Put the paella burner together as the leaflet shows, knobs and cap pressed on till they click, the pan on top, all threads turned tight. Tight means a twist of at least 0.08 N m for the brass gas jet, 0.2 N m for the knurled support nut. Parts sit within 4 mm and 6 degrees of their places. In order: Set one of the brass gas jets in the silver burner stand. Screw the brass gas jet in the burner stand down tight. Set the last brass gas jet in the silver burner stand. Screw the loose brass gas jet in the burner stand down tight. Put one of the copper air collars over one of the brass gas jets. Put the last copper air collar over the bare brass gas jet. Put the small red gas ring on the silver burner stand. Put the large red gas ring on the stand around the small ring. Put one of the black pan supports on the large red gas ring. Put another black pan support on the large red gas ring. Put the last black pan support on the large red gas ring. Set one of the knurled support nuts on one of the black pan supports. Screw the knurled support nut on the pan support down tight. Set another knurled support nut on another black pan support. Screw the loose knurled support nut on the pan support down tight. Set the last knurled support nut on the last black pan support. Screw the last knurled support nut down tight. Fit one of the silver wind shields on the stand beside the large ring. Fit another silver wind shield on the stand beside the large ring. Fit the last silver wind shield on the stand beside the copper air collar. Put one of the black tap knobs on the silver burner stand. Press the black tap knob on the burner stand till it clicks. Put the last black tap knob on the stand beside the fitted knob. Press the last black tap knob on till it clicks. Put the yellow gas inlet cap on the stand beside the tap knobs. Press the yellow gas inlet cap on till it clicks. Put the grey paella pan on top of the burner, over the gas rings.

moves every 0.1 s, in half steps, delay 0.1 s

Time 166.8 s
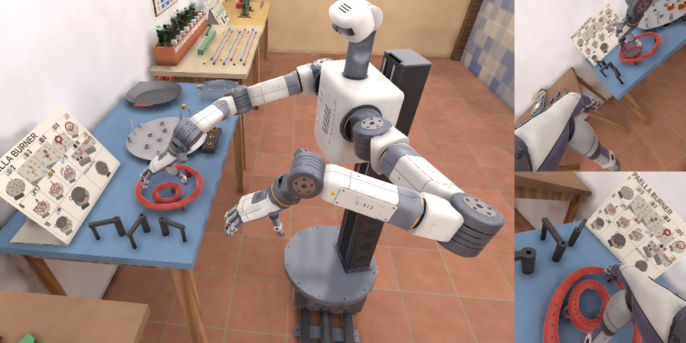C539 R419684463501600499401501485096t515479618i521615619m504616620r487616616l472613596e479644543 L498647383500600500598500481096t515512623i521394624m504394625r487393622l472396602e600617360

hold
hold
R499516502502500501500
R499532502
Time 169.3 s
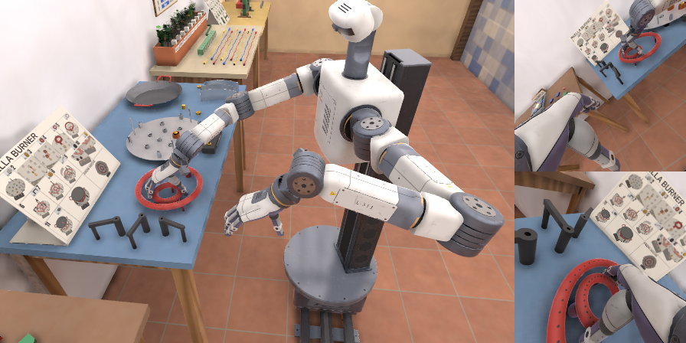C539 R419695463500600500401500485096t516486622i521607623m504599625r487598622l472605602e481649542 L498647383500600500598500481096t515512623i521394624m504394625r487393622l472396602e600617360

Rt500537504i499483504m500492500
Rt500536503i499481504m500488500r500499500
Rt501537503i499477505m500482499r501492501l500498501
Rt501538504i499476506r501491501
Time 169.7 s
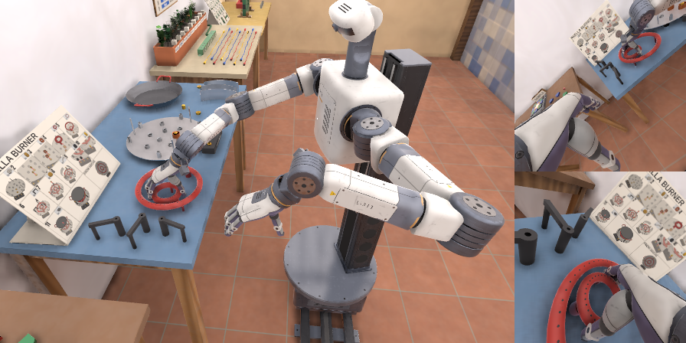C539 R419695463501600500401501485096t515489623i521606623m503599625r487598622l472605602e481649542 L498647383500600500598500481096t515512623i521394624m504394625r487393622l472396602e600617360

hold
Rt500541504m501484499l500501499
R500500500
R500476500i499477505m501487499r501496500
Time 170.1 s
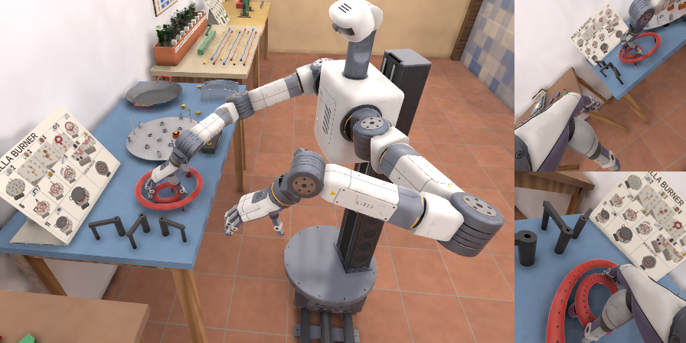C539 R419694463501600500401501485096t516487623i521606624m504597626r487596622l472605601e481649542 L498647383500600500598500481096t515512623i521394624m504394625r487393622l472396602e600617360

R500446503
R498412513500498503500
R495398526500496503500t498538502m501486499r501494500e482450527
R486406552502492501500t501519496i500490499m500493499r500496500l500501500
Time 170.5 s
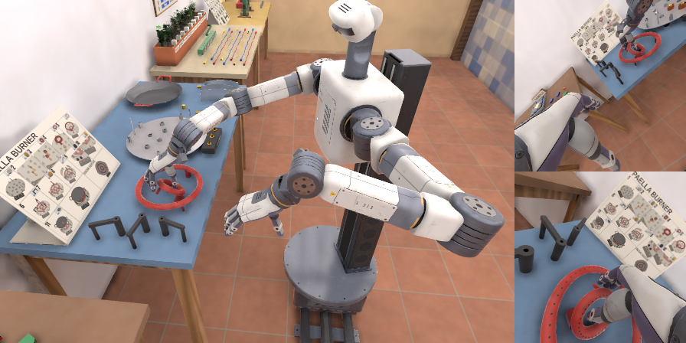C539 R418679466500600500401500484044t515525627i520585629m504584625r488592622l472605601e479642545 L498647383500600500598500481096t515512623i521394624m504394625r487393622l472396602e600617360

R480422575500488500500t504530485i500471492m500472497r500496500
R481452578500488500500t500491498i501498497m500487501r499499500
R490478546500492500500t499495501i501515498m500497501r499495500l500496503
Rt498487505i500511501m500498501r500495500l500495503
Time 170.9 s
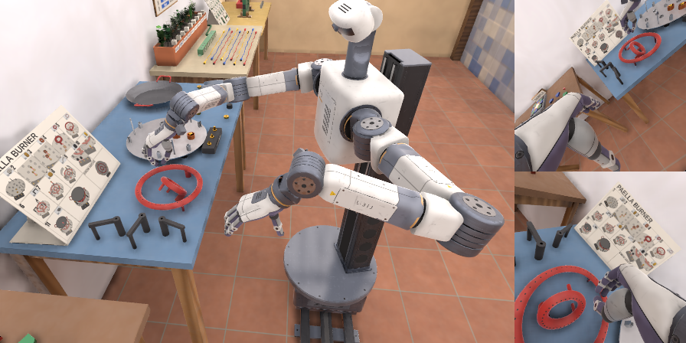C539 R415668479499600500403499477029t515531623i521581626m504570625r487586622l472604602e477638557 L498646383500600500598500481096t515512623i521394624m504394625r487393622l472396602e600617360

R501502496t499497502i500494500m500496501r500495500
Rt500500501i500495500m500495500r500495500
Rt500502500i500495500m500495500r500495500l501497501
Ri500494500m500494500r500495500l501497501
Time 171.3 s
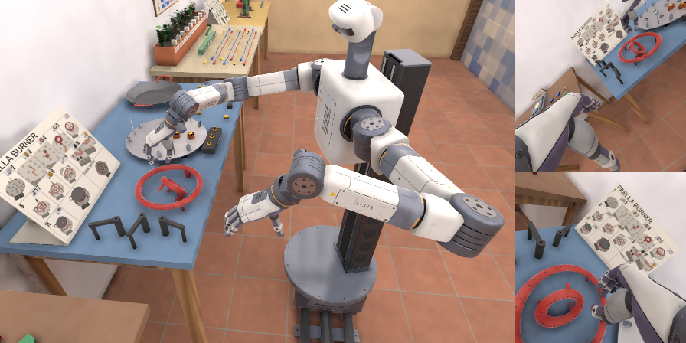C539 R415668479500600500403500477022t515532624i521574626m504563625r487580622l472599605e477638557 L498647383500600500598500481096t515512623i521394624m504394625r487393622l472396602e600617360

Rt500502500i500494500r500495500l500501499
Rt500502500i500494500m500495500r500495500l500504498
Rt500502500i500494500m500494500r500495500
Rt500503500i500494500m500494500r500495500l500502499
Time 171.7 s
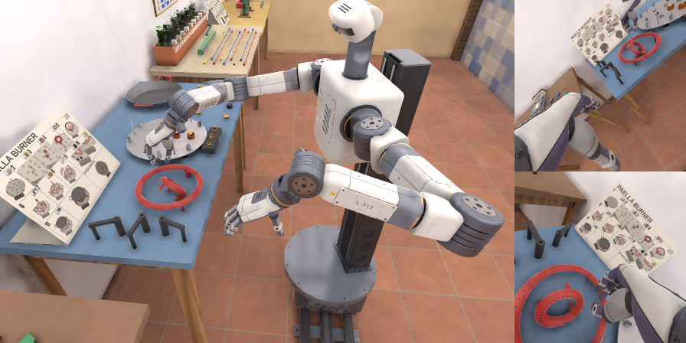C539 R415668479500600500403500477012t515534624i521566626m504555626r487574622l472603603e477638557 L498647383500600500598500481096t515512623i521394624m504394625r487393622l472396602e600617360

Rt500503500i500494500m500494500r500495500l500504498
Rt500503500i500494500r500494500
Rt500503500i500494500r500495500
Rt500503500i500493500r500494500
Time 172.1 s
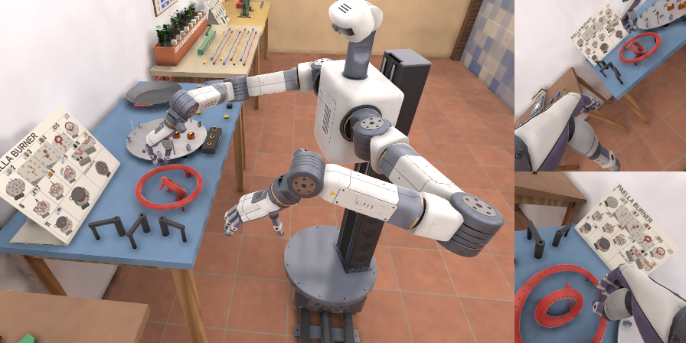C539 R415668479500600500403500477002t515537624i521558626m504551626r488567622l472606601e477638557 L498647383500600500598500481096t515512623i521394624m504394625r487393622l472396602e600617360

Ri500496500
Rt499494502i501507502m500505501r500495499
Rt499476503i502524503m500517503r501485489l501487505
Rt500463501i502538501m500537503r502476470l504456504
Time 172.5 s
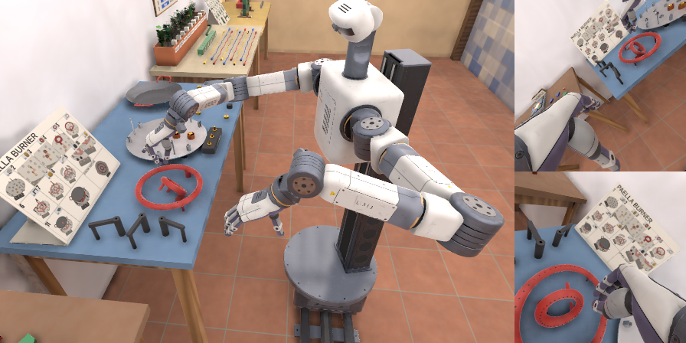C539 R415668479500600500403500477027t514525627i522572629m504562628r488554615l473598605e477638557 L498647383500600500598500481096t515512623i521394624m504394625r487393622l472396602e600617360

Rt501464499i502537498m502545500r502481457l507436480
Rt501470496i501526496m502533498r501493460l506450456
Ri500513496r501499478l502478459
Ri500506498m501509497r500500490l500498476
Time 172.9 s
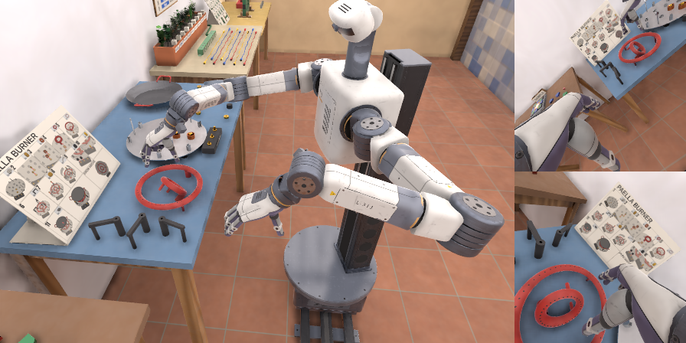C539 R415668479500600500403500477096t515491624i524603625m506600627r490540571l479538568e477638557 L498647383500600500598500481096t515512623i521394624m504394625r487393622l472396602e600617360

Rr500500495l501500495
Rl501500497
Rm500502500
Rt500508501i500494501m500495500
R503500500499496504500t500516501i500485501m500488500
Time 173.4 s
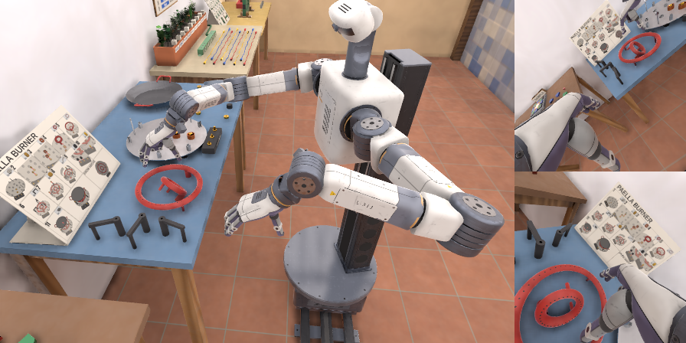C539 R415668479500600500403500477096t516488623i524606624m506606625r490540566l479539560e477638557 L498647383500600500598500481096t515512623i521394624m504394625r487393622l472396602e600617360

R505502496497492510500t499515501i500486501m500488500
R509504494495488516500t499512500i500488500m500488500
R511506496493486520500t500513500i500488500m500488500
R514506495491484521500t500514500i500489500m500488500
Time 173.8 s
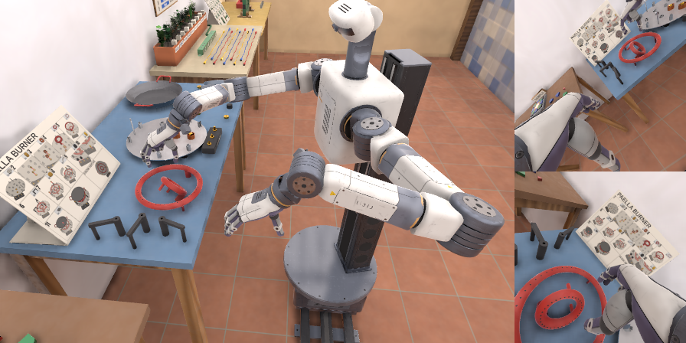C539 R416668478491600498405491471069t515506624i524588626m506591625r490540566l479539560e478641561 L498647383500600500598500481096t515512623i521394624m504394625r487393622l472396602e600617360

R514508495491484521500t500511500i500489500m500488500
R514506495490484523500t500503500i500495500m500490500
R512508497490484523500t500502500i500495500m500495500
R512508497489484522500i500498500m500499500
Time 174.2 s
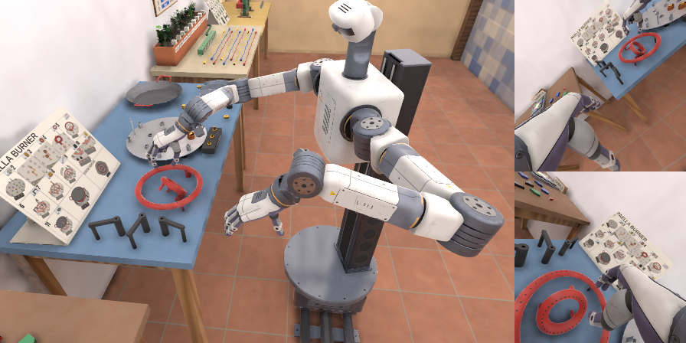C539 R419670476476597490411474461044t515517625i524577626m506576625r490540566l479539560e481646569 L498647383500600500598500481096t515512623i521394624m504394625r487393622l472396602e600617360

R514508495489482522500t501512498i500493499m500495499r500500498l500501498
R514508495487482520500t500504499i500497499m500497499r501500500l500500499
R512508497487484520500t500499500i500501500m500499500r500500501
R512508497487484520500
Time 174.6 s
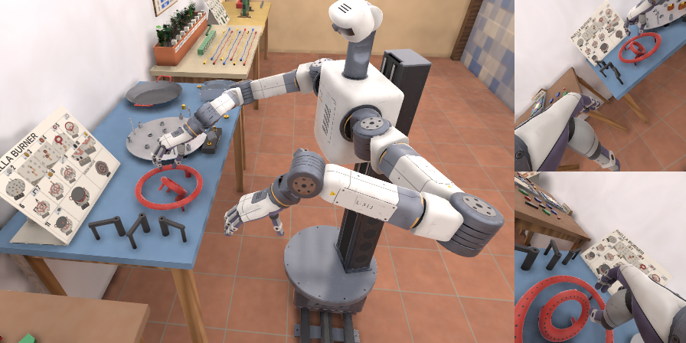C539 R421671475464591479422458454033t515524623i524571625m506573624r490540565l479539559e484652575 L498647383500600500598500481096t515512623i521394624m504394625r487393622l472396602e600617360

R512508497487484520500
R511508496485484519500
R510510497484484518500
R511510498484482518500
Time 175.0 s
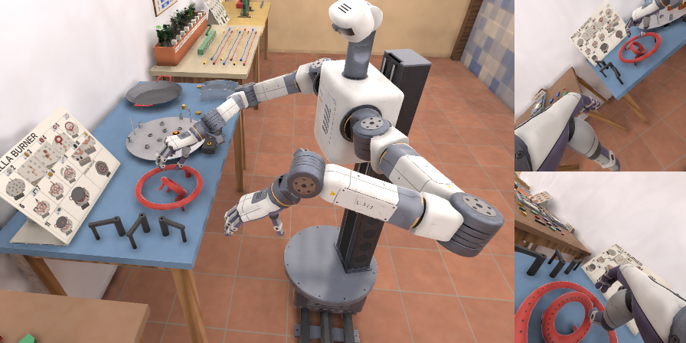C539 R423672474454581464436442450040t515520624i524575625m506574625r490540566l479539559e489658581 L498647383500600500598500481096t515512623i521394624m504394625r487393622l472396602e600617360

R511508498484482518500e526530522
R510508497485484516500e523530515
R507508498486488515500e523532510
R507508498490492510500
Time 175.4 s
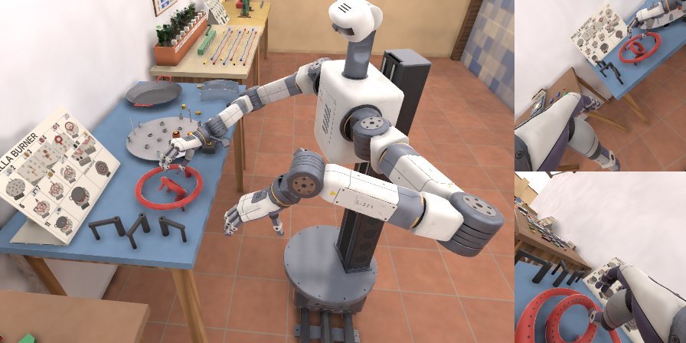C539 R425674473449571451449430450040t515520624i524575625m506574625r490540566l479539559e494665584 L498647383500600500598500481096t515512623i521394624m504394625r487393622l472396602e600617360

R504504498492494507500
hold
hold
hold
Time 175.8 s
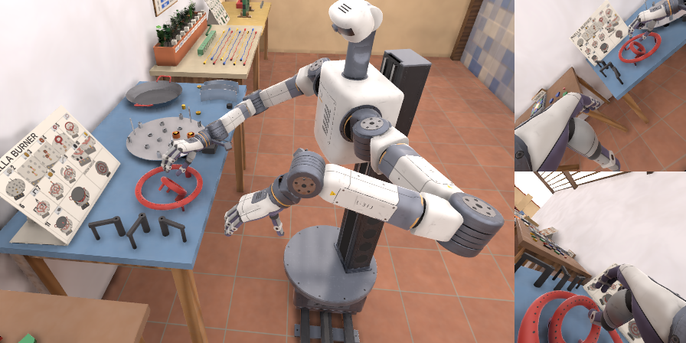C539 R425674472449568448453427451040t515520624i524575625m506574625r490540566l479539559e496667584 L498647383500600500598500481096t515512623i521394624m504394625r487393622l472396602e600617360

hold
R492512491
R482522481
R478530476
R480526480
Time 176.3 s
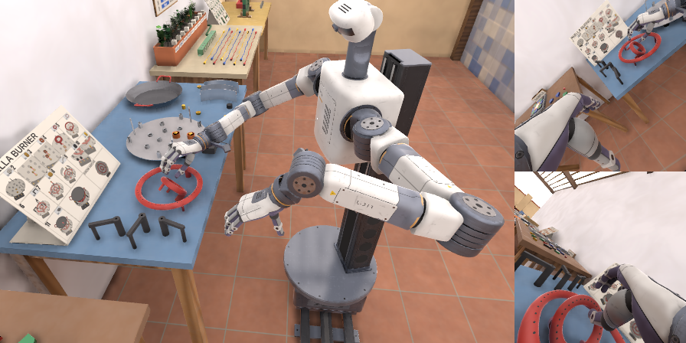C539 R423677470449568448452427451040t515520624i524575625m506574625r490540566l479539559e495669580 L498647383500600500598500481096t515512623i521394624m504394625r487393622l472396602e600617360

R485522483
R487516488
hold
hold
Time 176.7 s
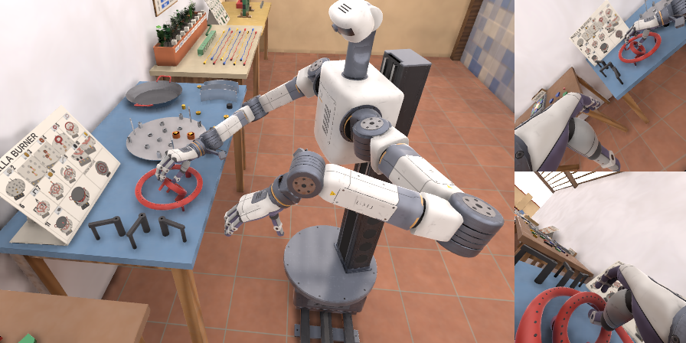C539 R420681467449568448452427451040t515520624i524575625m506574625r490540566l479539559e495671576 L498647383500600500598500481096t515512623i521394624m504394625r487393622l472396602e600617360

R500500500
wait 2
Rt500505500i500495500m500495500
hold
Ri500495500
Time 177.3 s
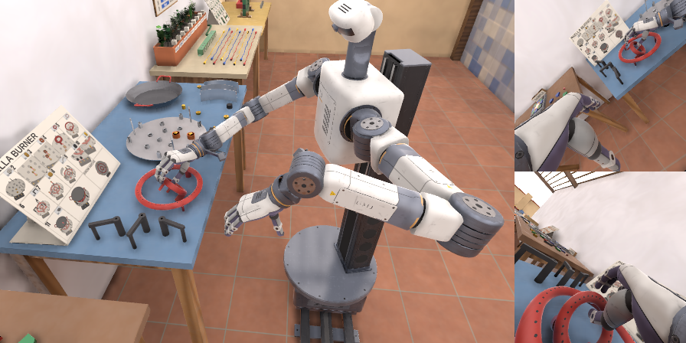C539 R420681467449568448452427451031t515524624i524570625m506570625r490540566l479539559e495671576 L498647383500600500598500481096t515512623i521394624m504394625r487393622l472396602e600617360

Rt500504500i500495500m500495500
Ri500495500
Rt500504500i500495500m500495500
Rt500504500i500495500m500495500
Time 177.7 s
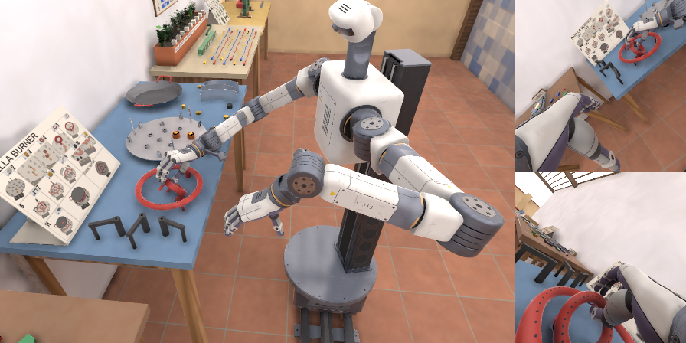C539 R420681467449568448452427451022t515528624i524564625m506565625r490540566l479539559e495671576 L498647383500600500598500481096t515512623i521394624m504394625r487393622l472396602e600617360

Rt500504500i500495500m500495500
Rt500504500i500495500m500495500
Rt500499500i500495500m500495500
Rt500504499i500497499m500498499
Rt501516495i499493497m499494497r500500498l500501498
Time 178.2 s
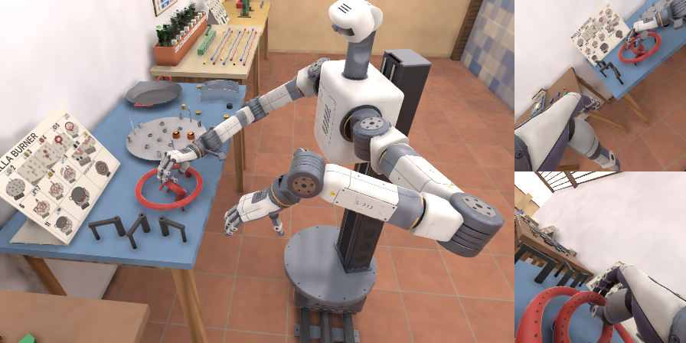C539 R420681467449568448452427451016t515528625i524560626m506560626r490540566l479539559e495671576 L498647383500600500598500481096t515512623i521394624m504394625r487393622l472396602e600617360

Rt503526491i498489496m499490495r500500497l501500497
Rt503528489i497487495m499488494l501501497
Ri497486495m500487494r500500497l501501498
Rr500500497l501500498
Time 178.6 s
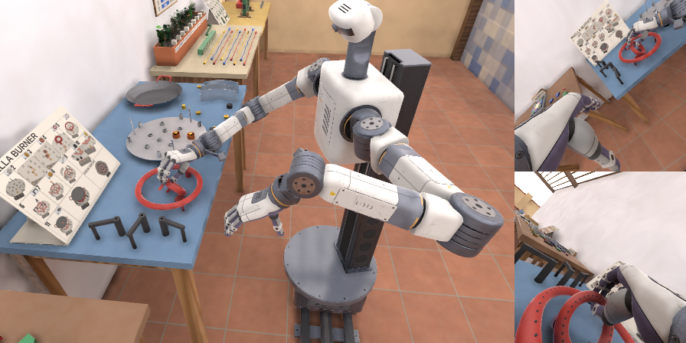C539 R420681467449568448452427451013t515532624i523560625m506560625r490540563l479540556e495671576 L498647383500600500598500481096t515512623i521394624m504394625r487393622l472396602e600617360

Rl500500498
Rr500500497l500500498
hold
R500500500501500498500r500501497l500501498
R496498499506500492500
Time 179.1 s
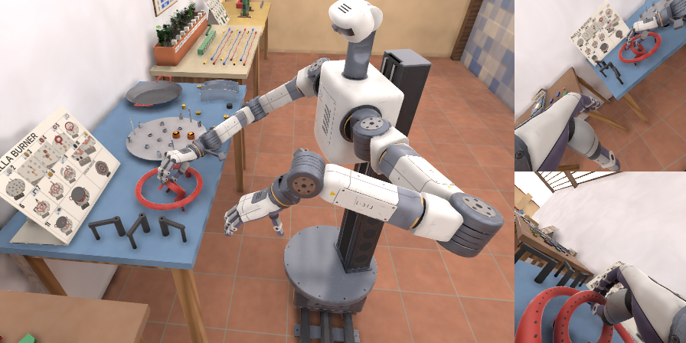C539 R420681466449569448452428451013t515532624i523560625m507560625r490541558l479541553e495671576 L498647383500600500598500481096t515512623i521394624m504394625r487393622l472396602e600617360

R490494497514500485500
R488494496518500483500r500501498l500501498
R488494496518500483500
R491498496518500483500
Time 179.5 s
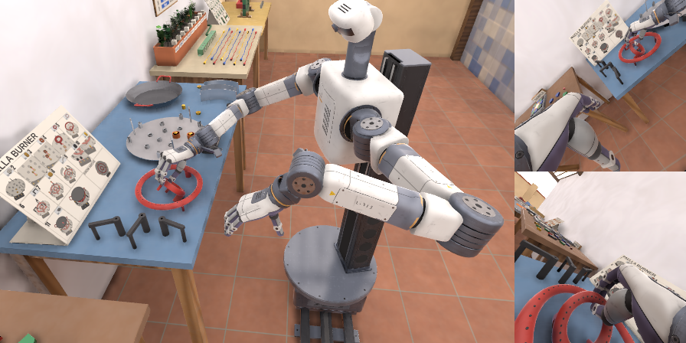C539 R418681466457578456445438444013t516531624i523559625m507559624r490541557l478542551e487658576 L498647383500600500598500481096t515512623i521394624m504394625r487393622l472396602e600617360

R491498496517500485500t502528489r499502499
R491500496517498485500
R492502497515498487500e475434483
R491504498517500485500
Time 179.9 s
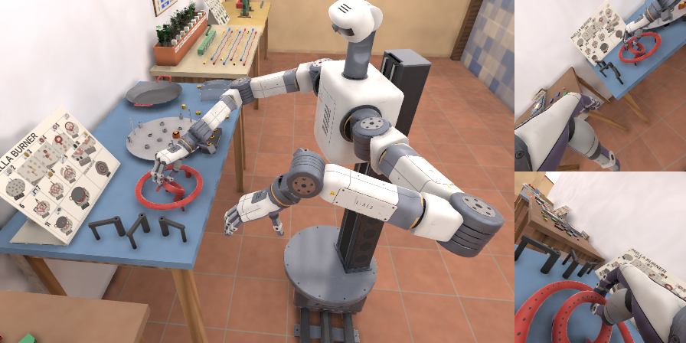C539 R416682466467588465439452437013t516531624i523559625m507559624r490543556l478542551e481645573 L498647383500600500598500481096t515512623i521394624m504394625r487393622l472396602e600617360

R491506498517502485500
R490506497518500483500
R491508498517500485500
R491508498517500485500
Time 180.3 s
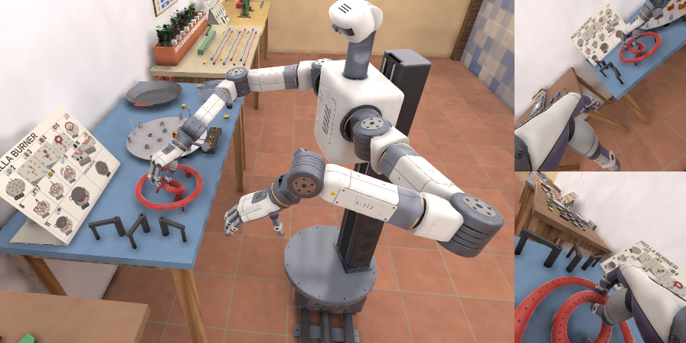C539 R415683465476594475435465433013t516531624i523559625m507559624r490543556l478542551e478634568 L498647383500600500598500481096t515512623i521394624m504394625r487393622l472396602e600617360

R492508497514500485500
R492510497517500485500
R490510497518500483500
R490512497517500485500
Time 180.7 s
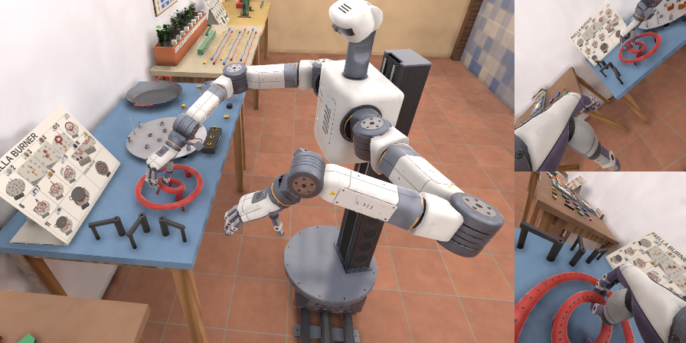C539 R413685465488598487431482430013t516531624i523559625m507559625r490543556l478542551e476629561 L498647383500600500598500481096t515512623i521394624m504394625r487393622l472396602e600617360

R492510497514500485500
R494510498515500487500
R493510500515500487500
R491512498517500485500
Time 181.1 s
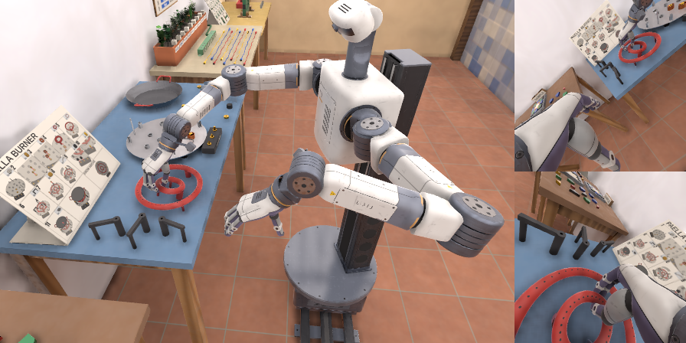C539 R412687465497600496430495429013t516531624i523559625m507559625r490543556l478542551e476628553 L498647383500600500598500481096t515512623i521394624m504394625r487393622l472396602e600617360

R491514498518500483500
R491516498518500483500
R492514497517500485500
hold
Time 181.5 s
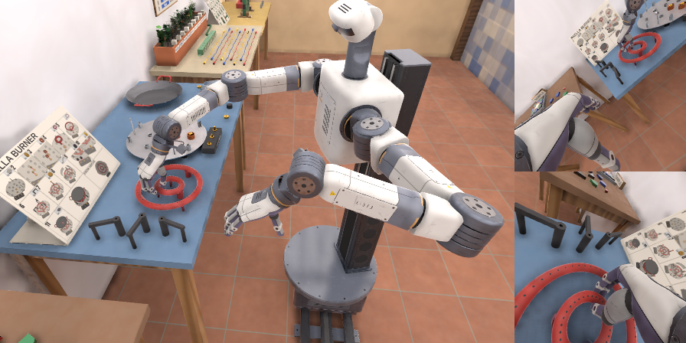C539 R411691465510599509431513429013t516531624i523559625m507559625r490543556l478542551e477629540 L498647383500600500598500481096t515512623i521394624m504394625r487393622l472396602e600617360

R500502500504500498500
hold
R499500502
hold
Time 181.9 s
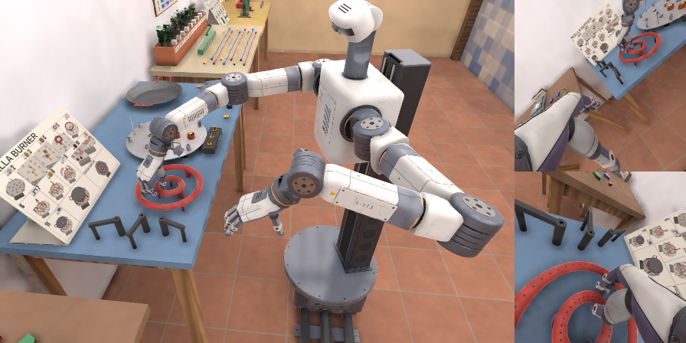C539 R411691466510599510431514429013t515532624i523559625m507559625r490543556l478542551e477629539 L498647383500600500598500481096t515512623i521394624m504394625r487393622l472396602e600617360

hold
R500502500
R500504500
R500506500
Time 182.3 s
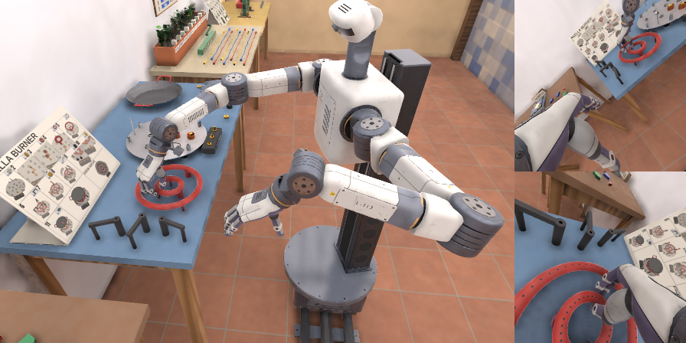C539 R411691465510599510431514429013t515532624i523559625m507559625r490543556l478542551e477629539 L498647383500600500598500481096t515512623i521394624m504394625r487393622l472396602e600617360

R500508500
R500508500
hold
hold
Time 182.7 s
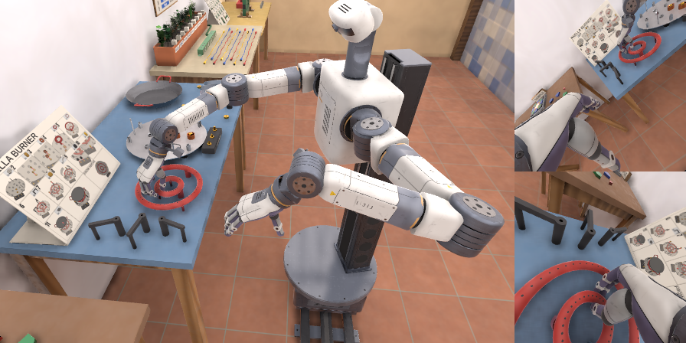C539 R411692465510599510431514429013t515532624i523560626m507560625r490543556l478542551e477630538 L498647383500600500598500481096t515512623i521394624m504394625r487393622l472396602e600617360

hold
Rt501514496i499493498m499493497
Rt499500500i500499500m500499500
Rt500498500i500502500m500502500
Rt500496500i500504500m500504500
Rt500491499i500511499m500511499r500499502l500499501
Rt500490500m500510500r501496503l501498505
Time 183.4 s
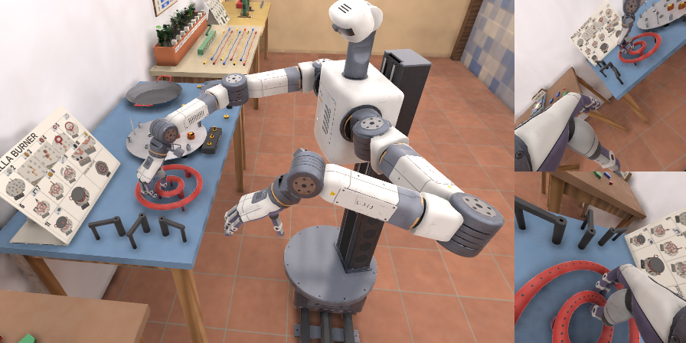C539 R411692465510599510431514429023t515527624i523565626m507565625r490543556l478542551e477630538 L498647383500600500598500481096t515512623i521394624m504394625r487393622l472396602e600617360

Rt500495500r500499505l500499504
Ri500502500m499502500r500499503l501498504
Rt500502500r500501505l501499504
Rl501499504
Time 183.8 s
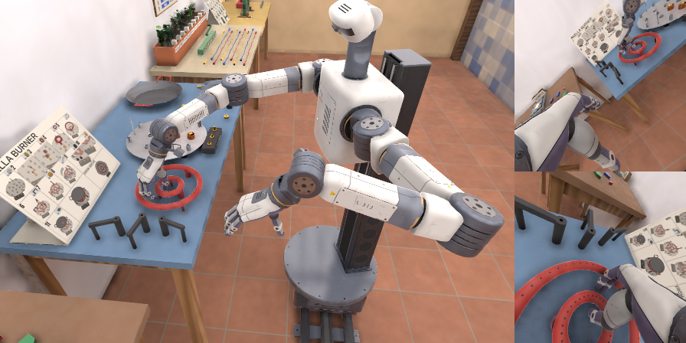C539 R411692465510599509431513429035t515521624i524571625m507571625r490541561l478539555e477630538 L498647383500600500598500481096t515512623i521394624m504394625r487393622l472396602e600617360

Rr500501503
Rr500500502
Rl500500501
R500494500
R500468500r500499501
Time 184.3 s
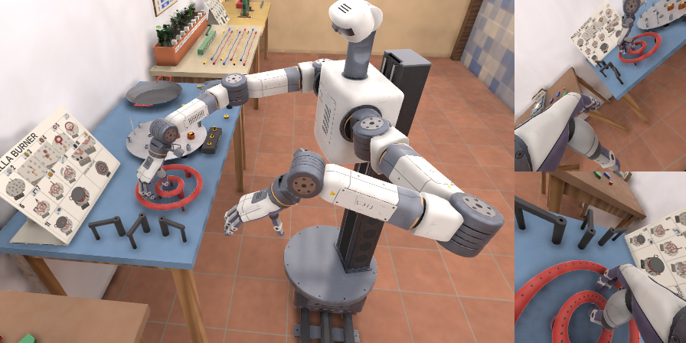C539 R411692465510599509431513429034t515522624i524571625m506571625r490541565l479539559e477630538 L498647383500600500598500481096t515512623i521394624m504394625r487393622l472396602e600617360

R500438500e497458508
R500426500e497454508
R502434501
R502462501
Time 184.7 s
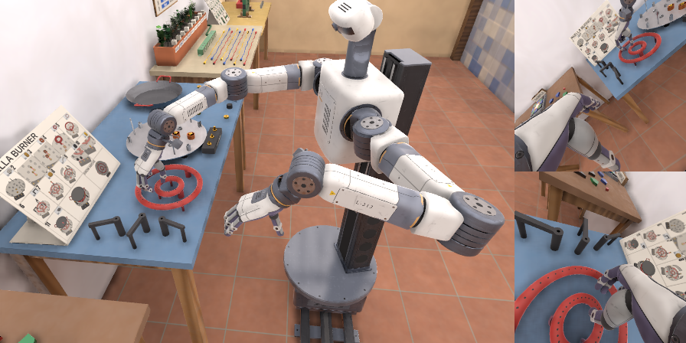C539 R411681465509599509431513429034t515522624i524571625m506571625r490540566l479539560e477623540 L499647383500600500598500481096t515512623i521394624m504394625r487393622l472396602e600617360

hold
hold
hold
hold
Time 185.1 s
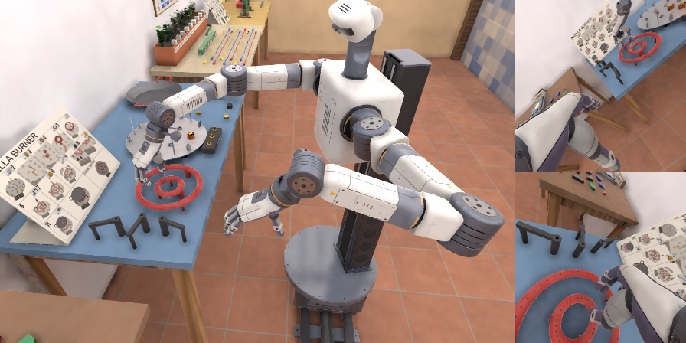C539 R411677466510599509431513429034t515522624i524571625m506571625r490540566l479539560e477621540 L498647383500600500598500481096t515512623i521394624m504394625r487393622l472396602e600617360

Rt500498501i500503501
Rt499485502i500519500m500510501r500500504l500500501
Rt498465498i499538494m500531498r498509529l501500515
Rt499452488i498546486m499547490r495543548l497520540
Rt500458482i497538483m498542486r494575538l492562539
Rt500474484i498523486r497574512l489583508
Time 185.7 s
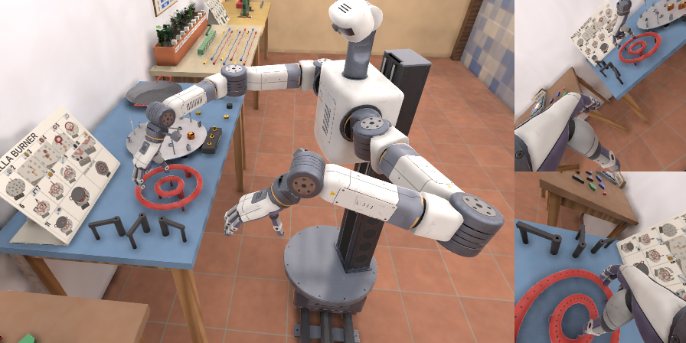C539 R411677466510599509431513429096t514481620i522614617m506609620r487562608l478546590e477622540 L498647383500600500598500481096t515512623i521394624m504394625r487393622l472396602e600617360

Rt501489490m499515491r502547494l491564485
Rr503522490l498529480
Rt501498497r502511494l501508491
R503502502499506502500t501507507i500488510m500487510r501491508l504493508
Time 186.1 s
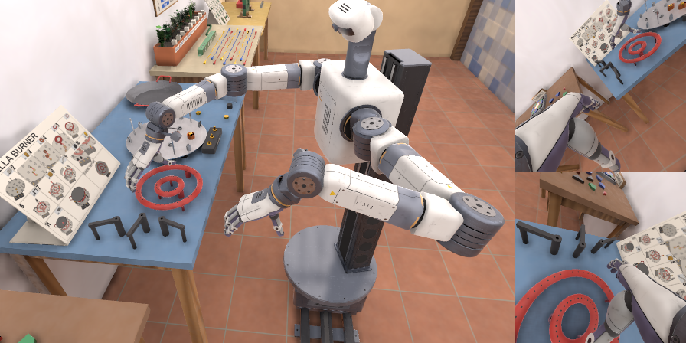C539 R411677466510599509431513429096t515464606i521630607m504630609r487628606l469623585e477622540 L498647383500600500598500481096t515512623i521394624m504394625r487393622l472396602e600617360

R508506509498514503500t500512509m500487510r500489509l503492509
R515512517495524506500t500511508i500488510m500487509r500488509l502492508
R520516523494528508500t500509505l501495504
R525518524494532508500t500502502i500498500m500499500r500498501
